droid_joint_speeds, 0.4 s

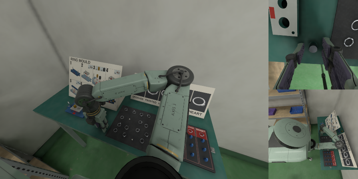R joints 11 105 -86 133 -77 83 119, 411 291 829, 0 0 -100, 7 -100 0, 39. Torso joints 599. Base. Head 20 42. Camera 235 29 1336, 70 25 -67, 34 -94 0

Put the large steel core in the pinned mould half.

[0.00, 0.00, 0.00, 0.00, 0.00, 0.00, 0.00, 1.00, 0.000, 0.000, 0.000, 0.000, 0.00, 0.00]
